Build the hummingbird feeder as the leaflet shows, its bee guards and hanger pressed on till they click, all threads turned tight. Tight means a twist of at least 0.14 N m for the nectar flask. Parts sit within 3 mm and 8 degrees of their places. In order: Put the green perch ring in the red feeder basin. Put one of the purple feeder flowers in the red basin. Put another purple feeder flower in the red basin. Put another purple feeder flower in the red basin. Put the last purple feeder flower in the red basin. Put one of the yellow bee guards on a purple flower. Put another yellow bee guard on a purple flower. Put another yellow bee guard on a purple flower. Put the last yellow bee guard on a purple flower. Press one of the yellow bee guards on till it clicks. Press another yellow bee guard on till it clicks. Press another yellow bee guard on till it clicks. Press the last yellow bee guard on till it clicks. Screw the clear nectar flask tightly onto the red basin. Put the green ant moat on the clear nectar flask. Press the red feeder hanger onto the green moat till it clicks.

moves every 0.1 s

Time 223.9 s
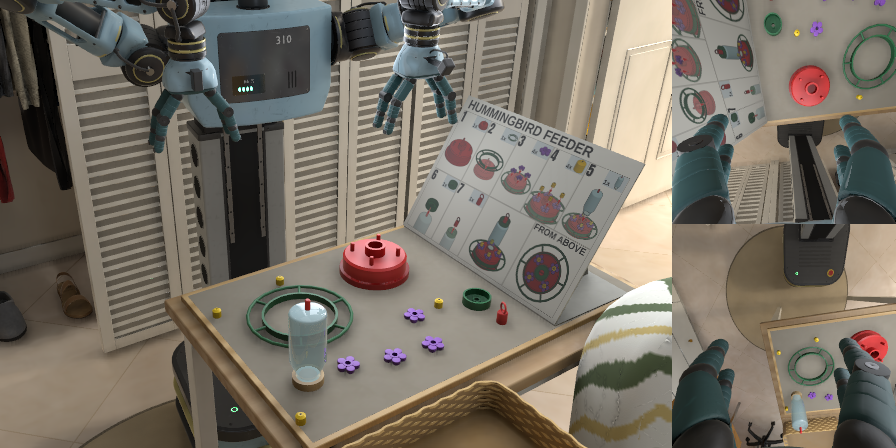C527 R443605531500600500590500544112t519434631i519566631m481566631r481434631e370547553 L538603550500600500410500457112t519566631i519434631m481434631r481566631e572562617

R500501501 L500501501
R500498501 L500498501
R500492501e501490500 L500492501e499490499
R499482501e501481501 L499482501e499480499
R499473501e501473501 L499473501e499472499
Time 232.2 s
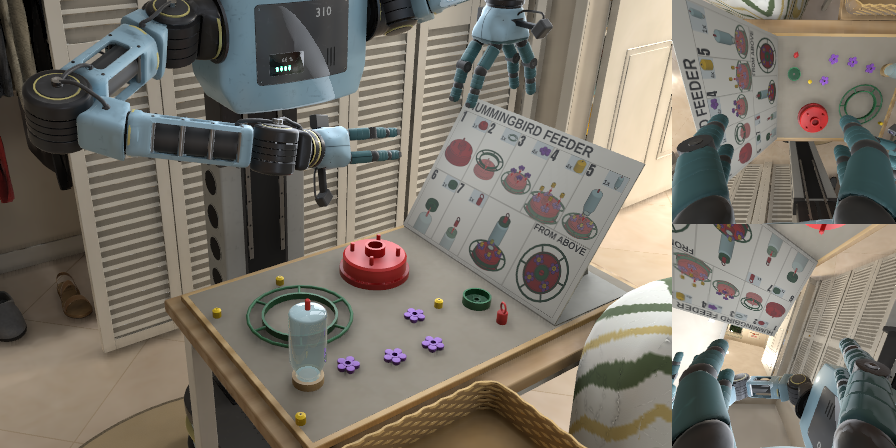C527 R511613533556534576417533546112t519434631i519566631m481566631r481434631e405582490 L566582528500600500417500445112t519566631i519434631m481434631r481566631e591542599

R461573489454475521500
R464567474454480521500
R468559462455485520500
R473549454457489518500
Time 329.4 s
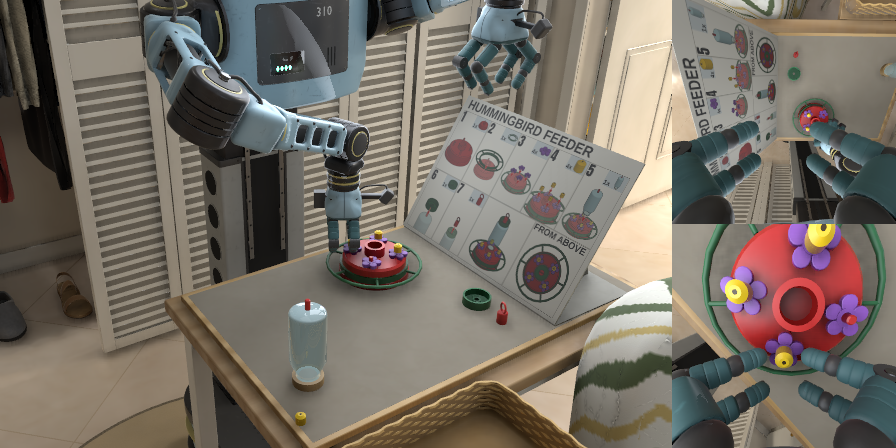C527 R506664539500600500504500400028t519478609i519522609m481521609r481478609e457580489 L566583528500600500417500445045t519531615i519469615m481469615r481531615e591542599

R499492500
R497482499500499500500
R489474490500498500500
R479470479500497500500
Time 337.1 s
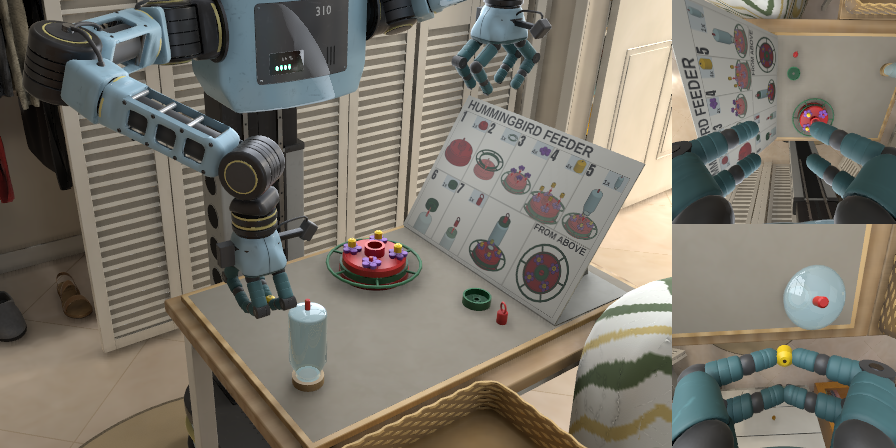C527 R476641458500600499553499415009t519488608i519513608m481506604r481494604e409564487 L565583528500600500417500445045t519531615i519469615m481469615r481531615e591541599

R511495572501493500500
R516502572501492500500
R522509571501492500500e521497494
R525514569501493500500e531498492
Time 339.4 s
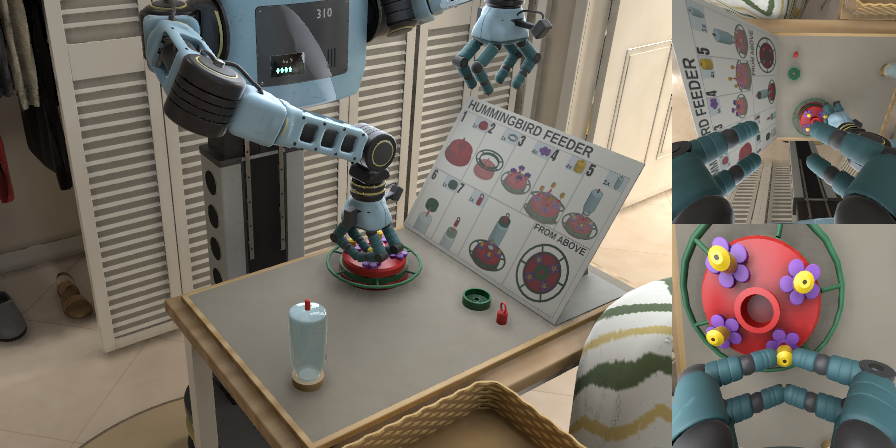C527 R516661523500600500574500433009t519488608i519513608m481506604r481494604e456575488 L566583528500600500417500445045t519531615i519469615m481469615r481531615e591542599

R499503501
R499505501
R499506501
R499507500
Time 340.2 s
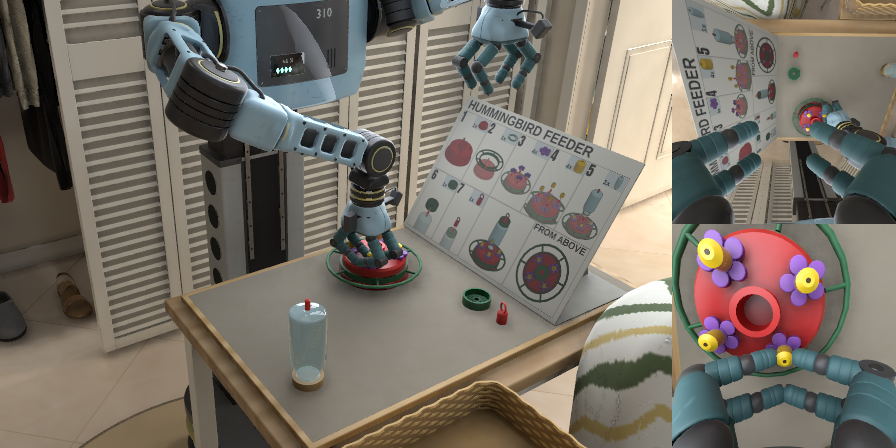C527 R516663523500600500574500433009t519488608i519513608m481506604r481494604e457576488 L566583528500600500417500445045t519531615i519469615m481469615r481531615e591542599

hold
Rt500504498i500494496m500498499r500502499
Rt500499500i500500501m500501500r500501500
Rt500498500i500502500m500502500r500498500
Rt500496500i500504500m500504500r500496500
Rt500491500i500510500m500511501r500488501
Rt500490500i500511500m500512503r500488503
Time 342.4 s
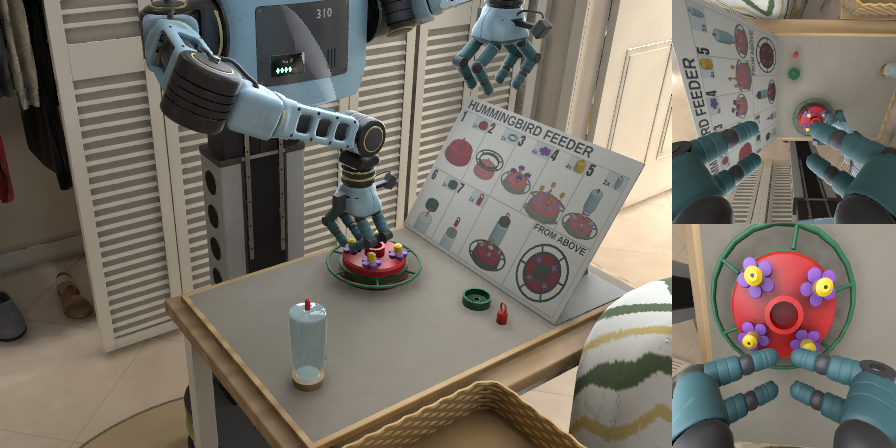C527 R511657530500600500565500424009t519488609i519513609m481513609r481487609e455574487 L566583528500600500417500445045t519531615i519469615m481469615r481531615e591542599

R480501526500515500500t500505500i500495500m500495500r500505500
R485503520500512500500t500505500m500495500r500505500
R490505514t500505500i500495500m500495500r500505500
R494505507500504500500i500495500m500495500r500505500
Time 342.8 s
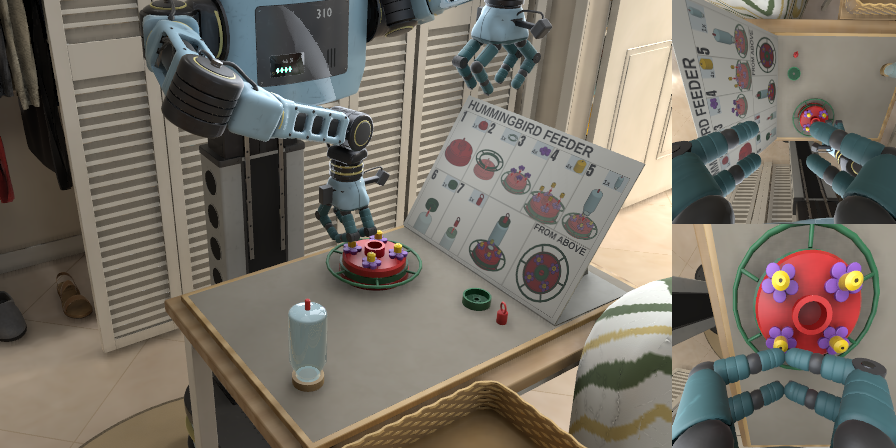C527 R507658536500600500555500417000t519494609i519508609m481507609r481493609e456575488 L566583528500600500417500445045t519531615i519469615m481469615r481531615e591542599

hold
Rt500501499i500498499m500498499r500502499
R499502501t500502499i500498498m500497498r500503498
hold
hold
Rt500502499
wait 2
R499505500m500498498r500502498
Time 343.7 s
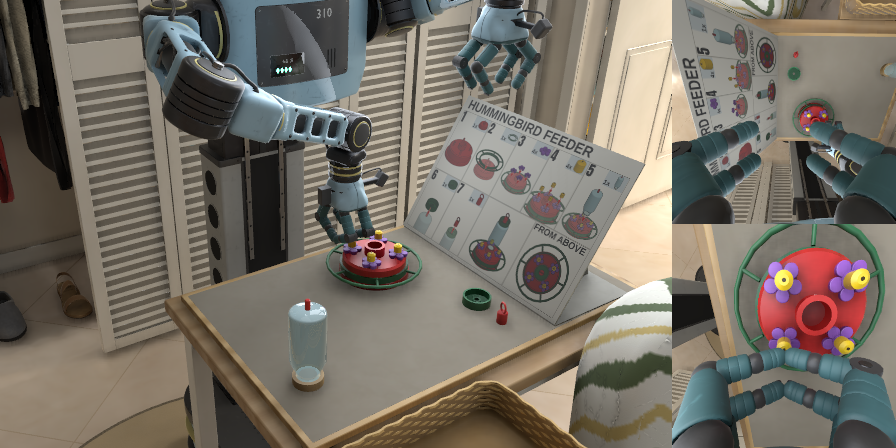C527 R507659536500600500555500416000t519495609i519508609m481506610r481494610e456576488 L566583528500600500417500445045t519531615i519469615m481469615r481531615e591542599

R499509500e502498501
R499512500t500501499
R499512500
R499513500t500502499i500496498m500496497r500504497
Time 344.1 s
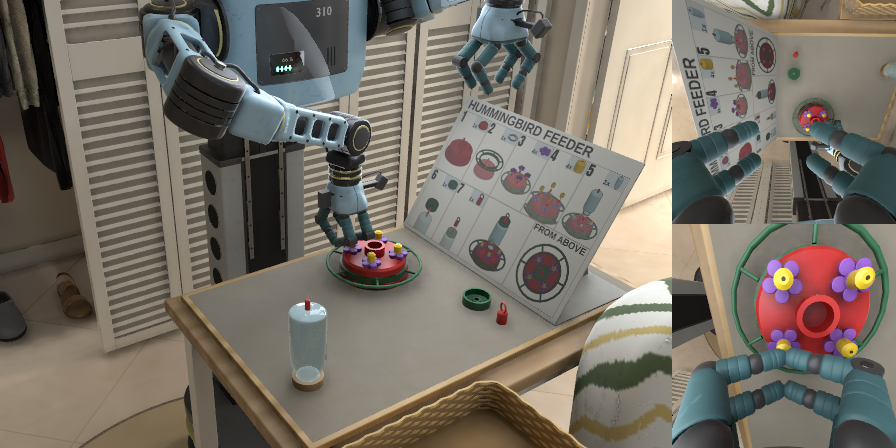C527 R507660536500600500555500416000t519495608i519508608m481506609r481494609e456576488 L566582528500600500417500445045t519531615i519469615m481469615r481531615e591542599

R499515500
R499516500
R498516501
R498516501
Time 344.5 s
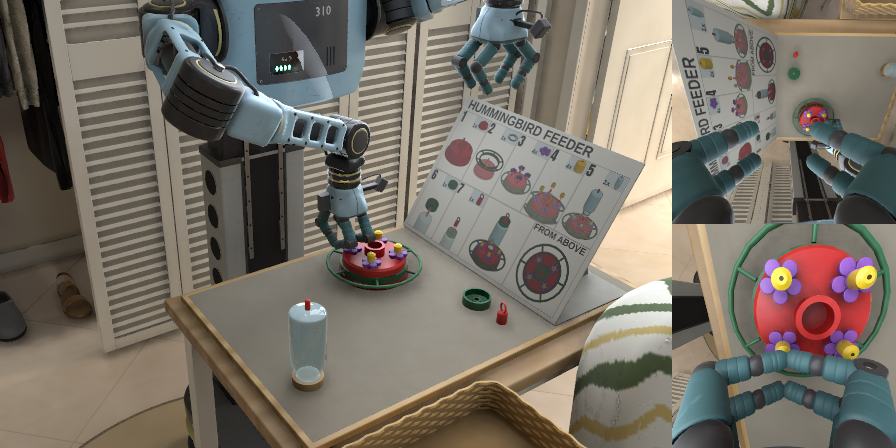C527 R507661536502600500554499416000t519497604i519508605m481506609r481494609e456576488 L565583528500600500417500445045t519531615i519469615m481469615r481531615e591542599

hold
hold
hold
R498504500
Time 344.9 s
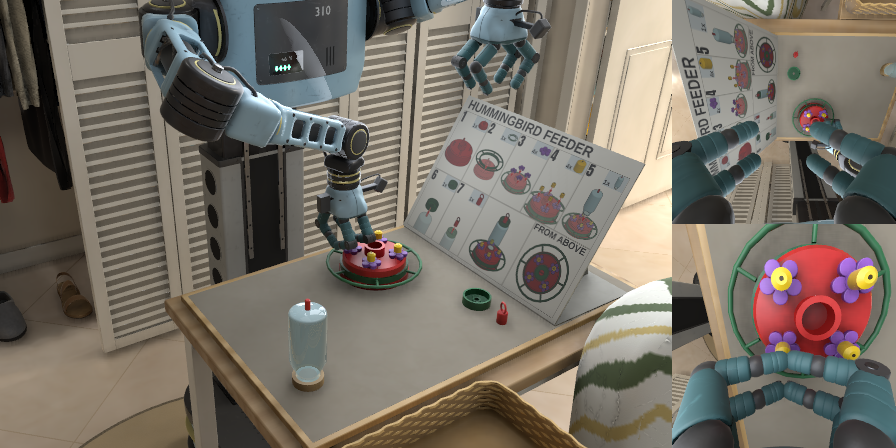C527 R507662536503600501554499416000t519497603i519508604m481506609r481494609e456577488 L565583528500600500417500445045t519531615i519469615m481469615r481531615e591542599

R499494499
R506488490
R513486479
R520488470t500502499i500495498m500495497r500505497
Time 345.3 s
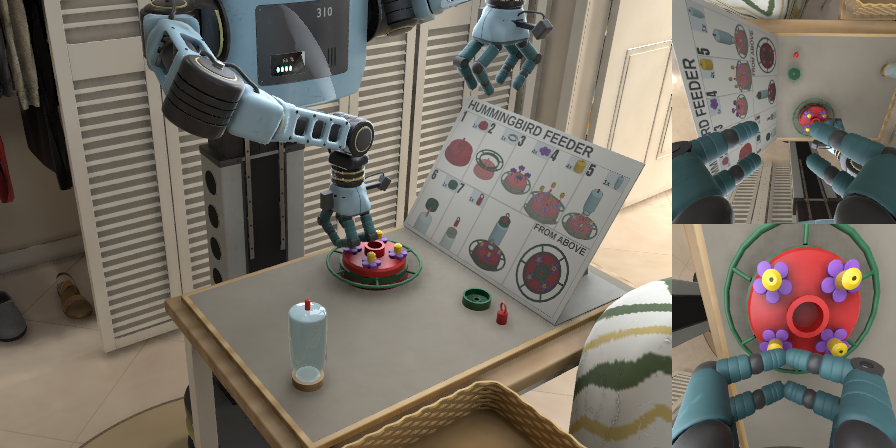C527 R509659534500600500555500416000t519495608i519508609m481506609r481494609e456575488 L566583528500600500417500445045t519531615i519469615m481469615r481531615e591542599

R522494467t500503498i500494497
R518503473t500504498i500494496m500494496r500506496
R512511482i500494496
R506514491t500504497i500493495m500493495r500507495
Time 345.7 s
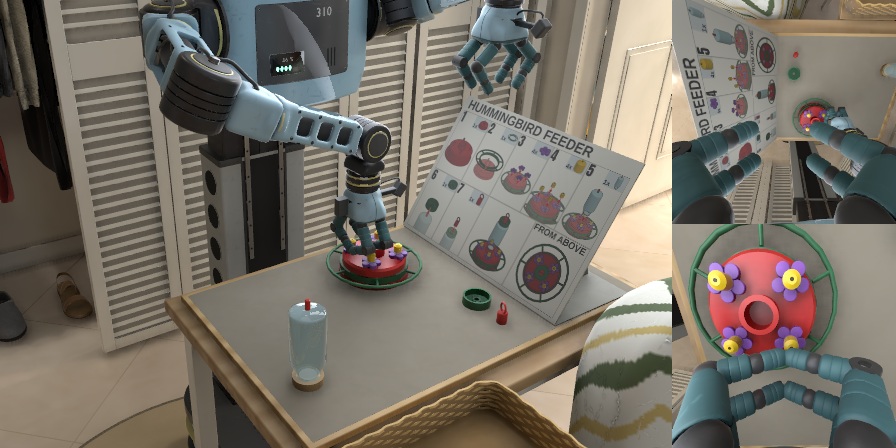C527 R515659525500600500555500416000t519496609i519507609m481506609r481494609e455574488 L566582528500600500417500445045t519531615i519469615m481469615r481531615e591542599

R502513497t500504497
R500512500t500502499i500497498m500497498r500503498
R499513500t500505497i500492495m500492494r500508494
R499515500m500491493r500509493
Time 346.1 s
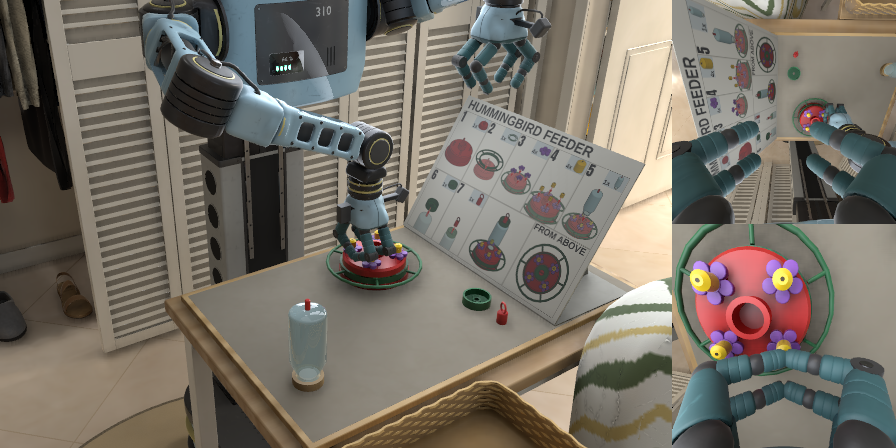C527 R516661524501600500555500416000t519497606i519507606m481506609r481494609e456575488 L565582529500600500417500445045t519531615i519469615m481469615r481531615e591542599

R498517500t500505498i500491496m500490492r500510492
Ri500491496
Rr500510491
R498514500i500490497m500489491r500511491
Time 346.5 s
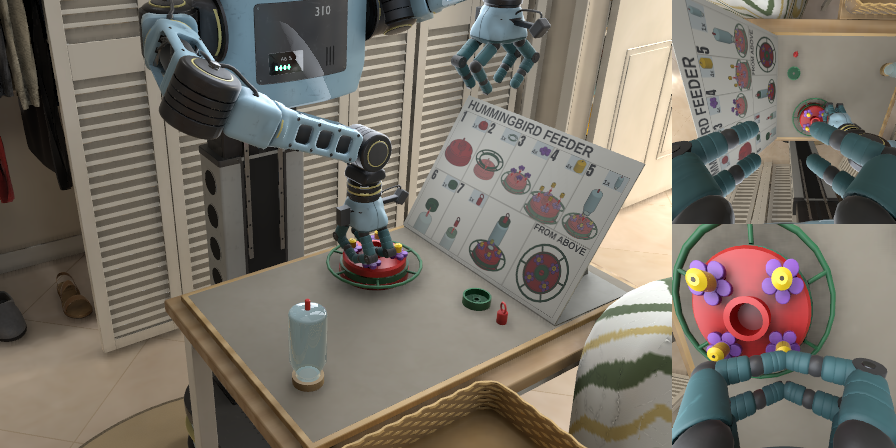C527 R516662524502600500555499416000t519497604i519507604m481505608r481495608e455576488 L565582529500600500417500445045t519531615i519469615m481469615r481531615e591542599

Rt500505500i500489497
Rt500506499i500489496m500488490r500512490
Ri500488496
R498511500m500487489r500513489
R498502500i500487496
R500492502t500507499i500487495m500486488r500514488
R511488509t500507498i500487494
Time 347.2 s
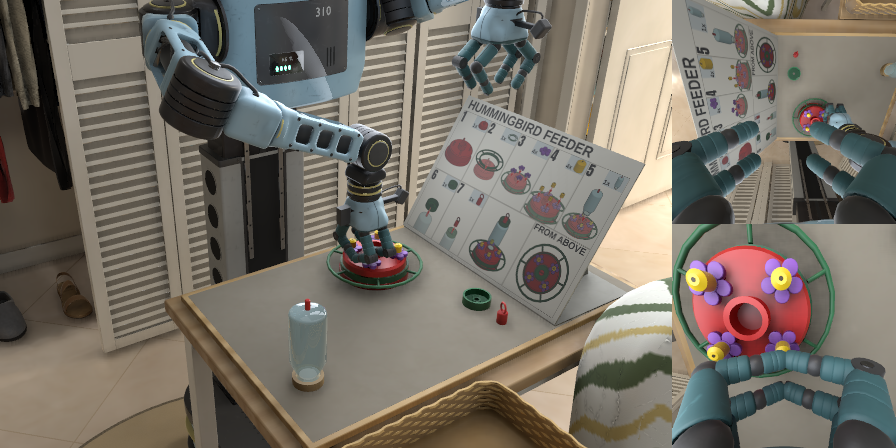C527 R516661524501600500555500416000t519497606i519506606m481505608r481495608e455576488 L566583528500600500417500445045t519531615i519469615m481469615r481531615e591542599

R524487519t500508495i500486491m500486487r500514487
R536489529t500509492i500485487m500485486r500515486
R542494534t500510492
R543499534i500484486m500484485r500516485
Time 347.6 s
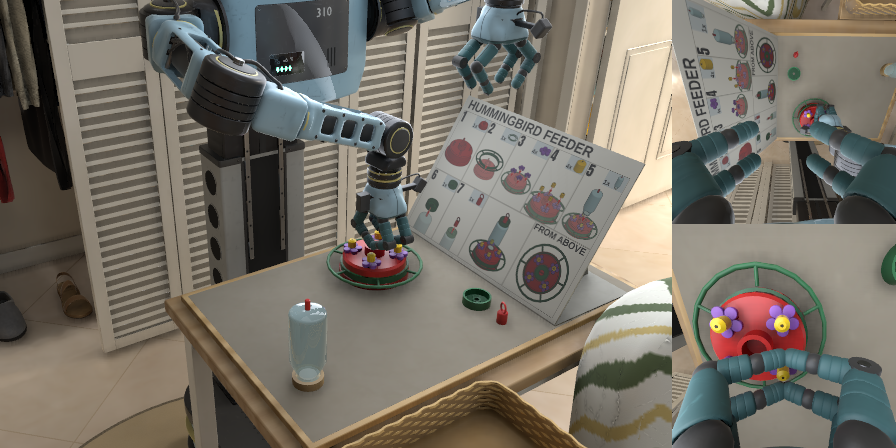C527 R525657530500600500555500416000t519496607i519506608m481505608r481495608e465576492 L566582528500600500417500445045t519531615i519469615m481469615r481531615e591542599

R538503529t500510492
R526508520t500510491i500484485m500484484r500517484
R514512511i500483484m500483483
R505514505t500508493i500487488m500487487r500513487
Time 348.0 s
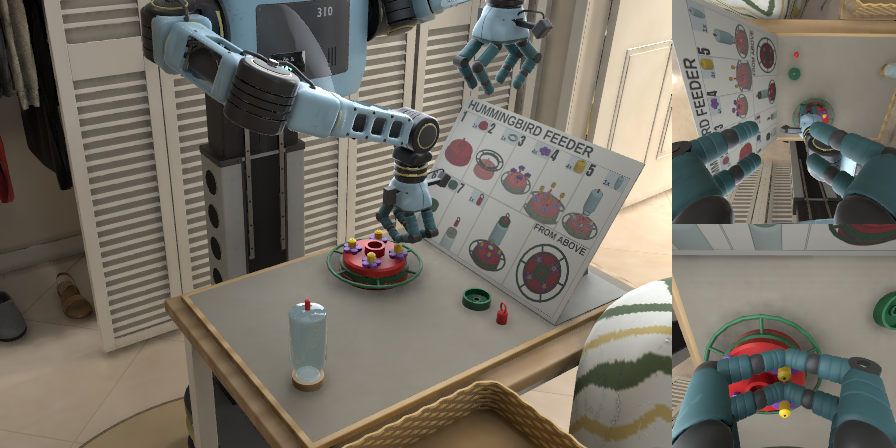C527 R536659537499600500555500416000t519496607i519506608m481505608r481495608e475579499 L566583528500600500417500445045t519531615i519469615m481469615r481531615e591542599

R500514502t500505496i500491493m500491492r500509492
R499513500t500501498i500496496m500496496r500504496
R499515500t500498501i500501500m500501501r500499501
R499516499t500498500i500502500m500502502r500498502
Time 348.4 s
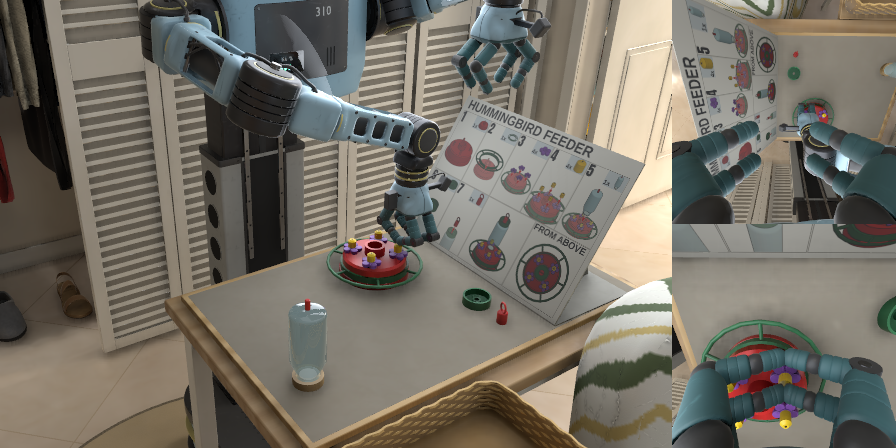C527 R536661538500600499555500416000t519495608i519507608m481505604r481495604e476580500 L565582529500600500417500445045t519531615i519469615m481469615r481531615e591542599

R499517499m500503503r500498503
R499516498r500498504
Rt500505496i500492493m500497500r500504500
Rt500510491i500485486m500491496r500509496
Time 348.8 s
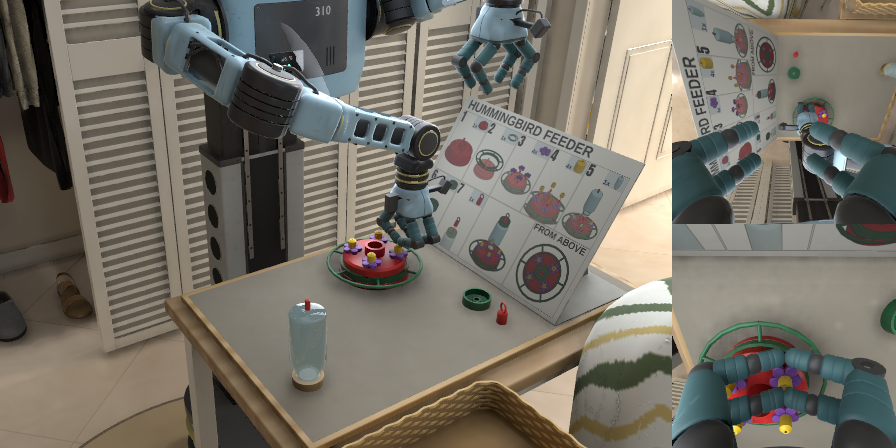C527 R536662538499600499555499416000t519494608i519508608m481506601r481494601e476581501 L565582529500600500417500445045t519531615i519469615m481469615r481531615e591542599

Rt500511489i500483482m500488493r500512493
Rt500507493i500488488m500492496r500508496
Rt500504496i500493493m500496500r500504500
R498510500t500495504i500503504m500510509r500490509
R498502500i500504504
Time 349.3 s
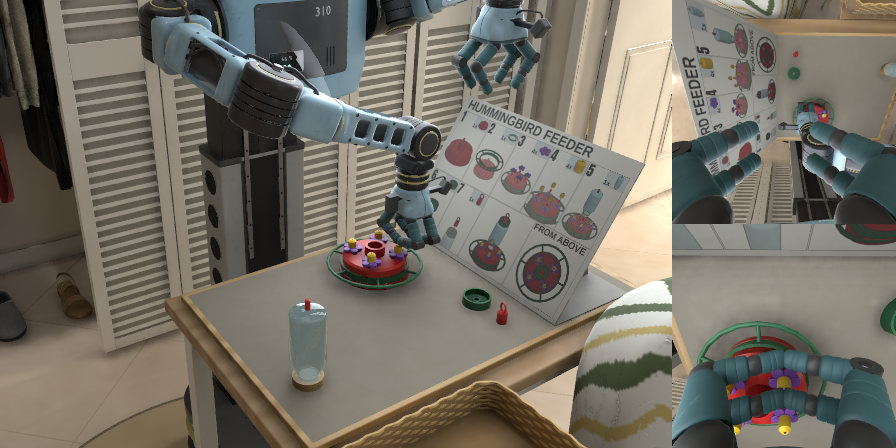C527 R536663537499600499555499416000t519495605i519506605m481505600r481495600e476581501 L566583529500600500417500445045t519531615i519469615m481469615r481531615e591542599

R497492501t500496503m500510509r500490509
R492486508t500499501i500501501m500510508r500490508
R485483517t500501501i500499501m500507507r500493507
R478486528t500502500r500498502
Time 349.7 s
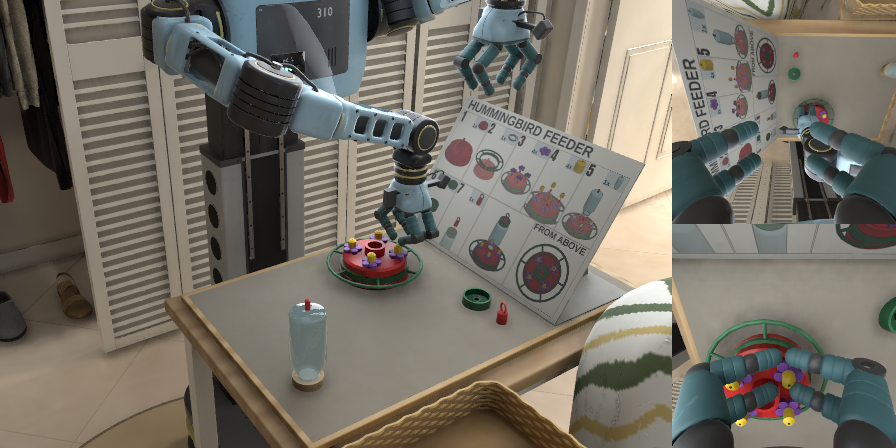C527 R536660539499600499555500416001t519491609i519509609m481513607r481486608e475579500 L566583528500600500417500445045t519531615i519469615m481469615r481531615e591542599

R474493534t500500498i500498498m500500499r500500499
R478503530t500506493i500490490m500490491r500510491
R484510521t500511489i500483482m500482483r500518483
R491513511t500511490i500484483m500483484r500517484
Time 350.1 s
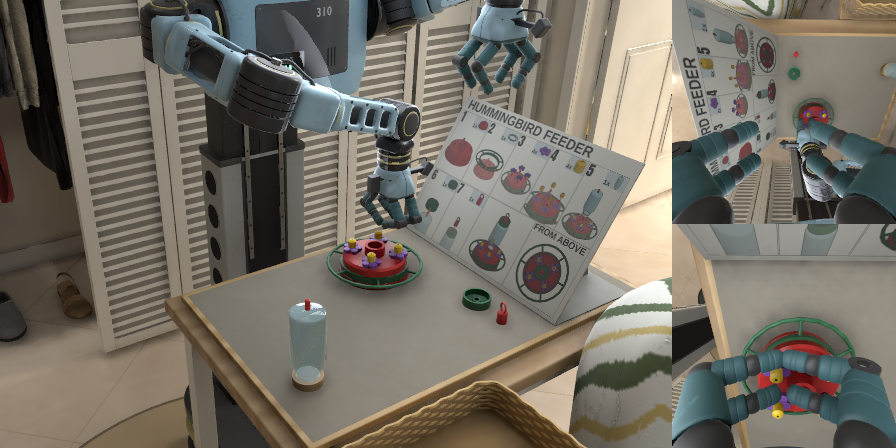C527 R529658549500600499555499416000t519494605i519504605m481507602r481493602e476579500 L566582528500600500417500445045t519531615i519469615m481469615r481531615e591542599

R495513505t500507495i500489490m500493496r500507496
R498512502t500503498i500494495m500499502r500501502
R498512501t500500499i500498498m500503504r500497504
R499511500t500497502i500503501m500507505r500493505
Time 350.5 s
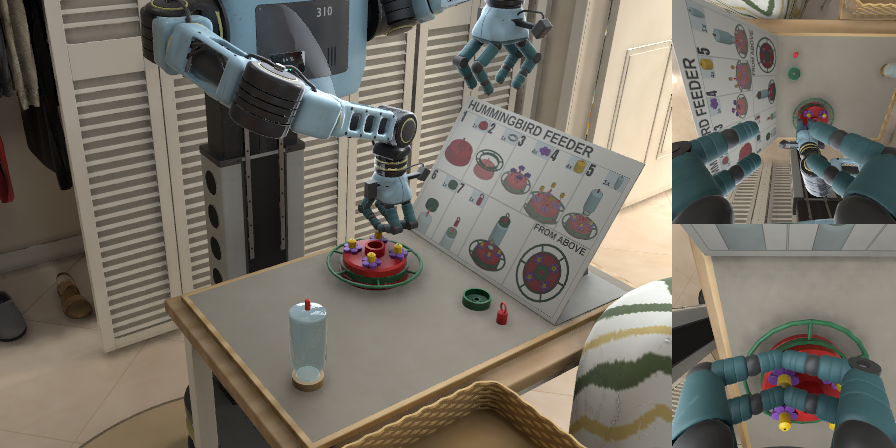C527 R528662550500600500555500416000t519494606i519505605m481506602r481494602e477580501 L566583528500600500417500445045t519531615i519469615m481469615r481531615e591542599

R499512500t500496503i500505503m500509506r500491506
R499514499
R499516499t500501499i500499499m500505505r500495505
Rt500504498i500495497m500503505r500501502
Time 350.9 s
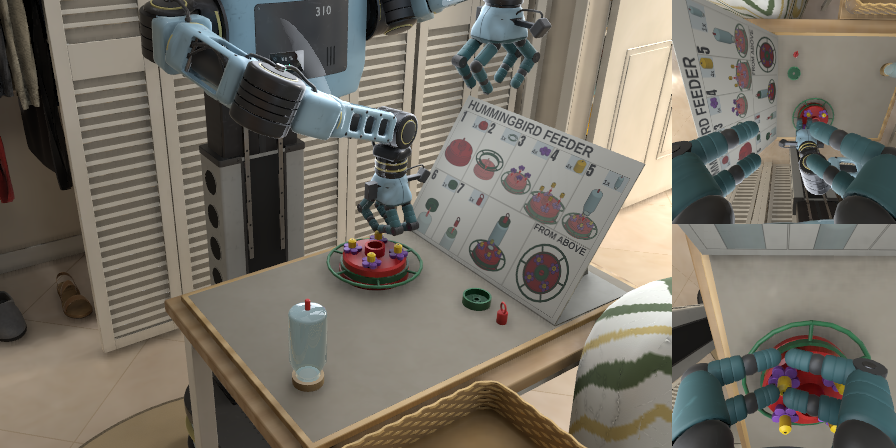C527 R528662550499600499555499416002t519490608i519509607m481506600r481487606e477581502 L566582529500600500417500445045t519531615i519469615m481469615r481531615e591542599

Rt500503498i500496498m500505506r500502500
Rt500501500i500499500m500506507r500501501
Rt500499501i500502502m500508508r500500502
Rm500507508
Ri500501501
Rt500501500i500498500m500505508r500502501
Rt500502500i500498499m500505507
Ri500498499
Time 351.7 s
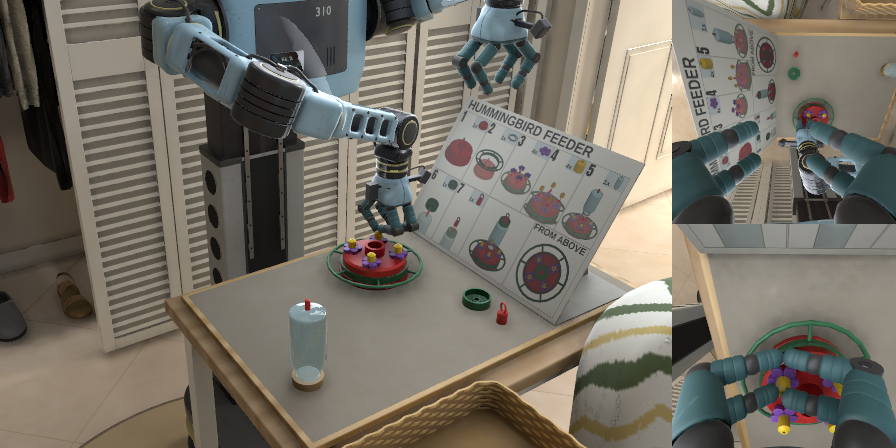C527 R528663550498600499555500416000t519493608i519507607m481505600r481487606e477581502 L566583528500600500417500445045t519531615i519469615m481469615r481531615e591542599

R498511500t500500501i500499501m500506509r500501502
R498504500t500491508i500509509m500513515r500493510
R498496500t500478514i500523515m500524521r500484515
R498489500t500470515i500530515m500535525r500472518
R497481496t500476509i500527510m500539524r500476512
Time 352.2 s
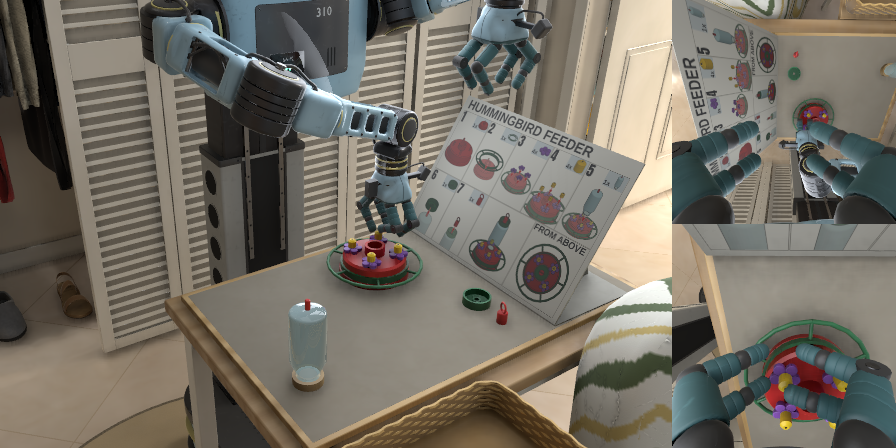C527 R528660551499600499555500416034t519473622i519524621m481509608r481474620e477580501 L566583528500600500417500445045t519531615i519469615m481469615r481531615e591542599

R495474485t500486504i500517505m500544519r500485506
R491465475m500519505
R486461462m500503501
R483461453m500495499
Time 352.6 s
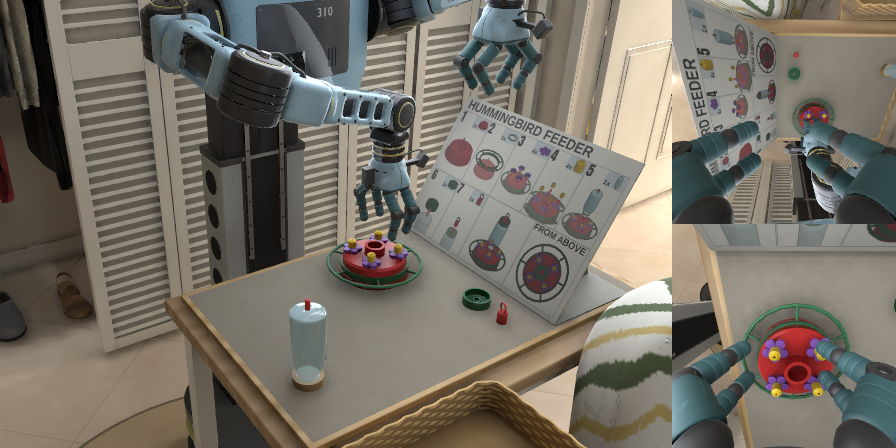C527 R526653546500600500555500416064t519460625i519540625m481546626r481460626e471574496 L566583528500600500417500445045t519531615i519469615m481469615r481531615e591542599

R480462446
R479465442
R479468440
R479471438e450478482
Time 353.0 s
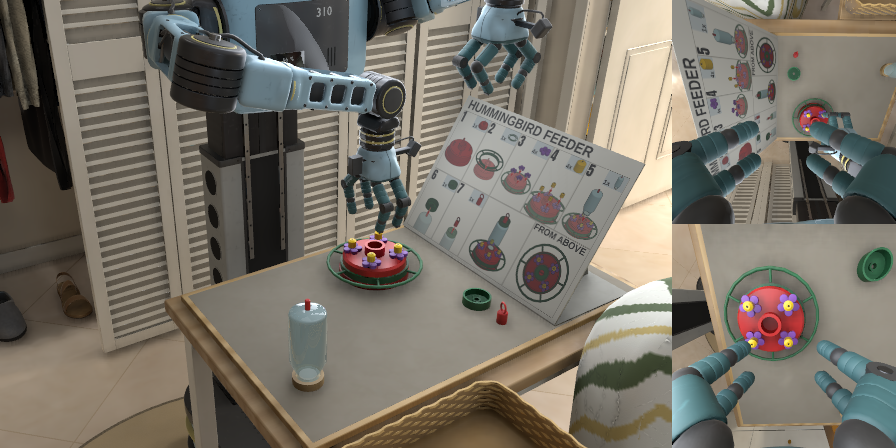C527 R519639527501600500555500416065t519460626i519540626m481542626r481460626e456567487 L566582528500600500417500445045t519531615i519469615m481469615r481531615e591542599

R478474437
R477477436
R477480435
R477484434
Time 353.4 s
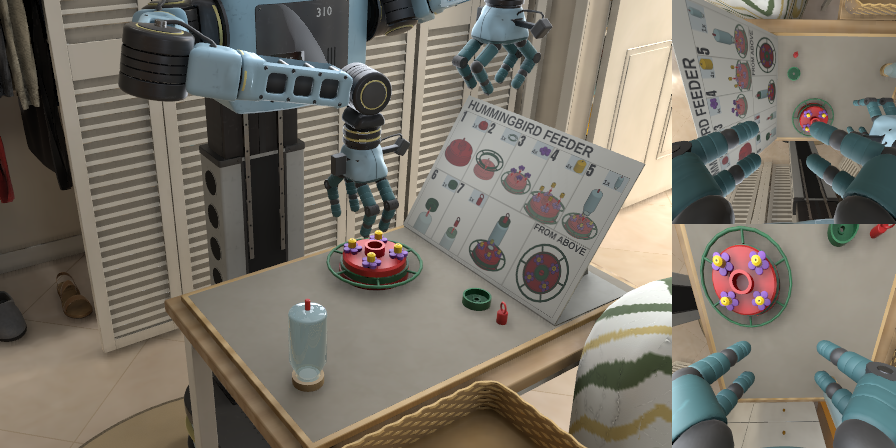C527 R512631507500600500555500416065t519460626i519541626m481541625r481460626e440562484 L566582528500600500417500445045t519531615i519469615m481469615r481531615e591542599

R477489434
R477494433
R476499433499499500500
R476506433
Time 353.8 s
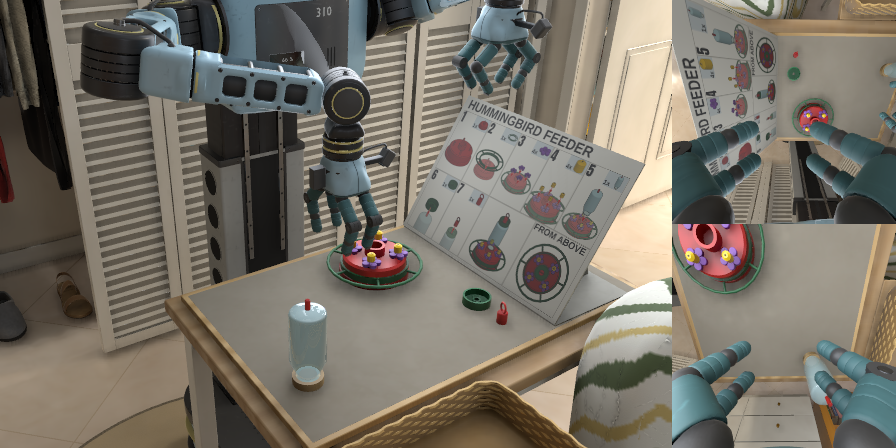C527 R504628486500600500555500416065t519460626i519541626m481541625r481460626e428562483 L566583528500600500417500445045t519531615i519469615m481469615r481531615e591542599

R477514435e484505500
R478521438e491505500
R481526446
R484528456
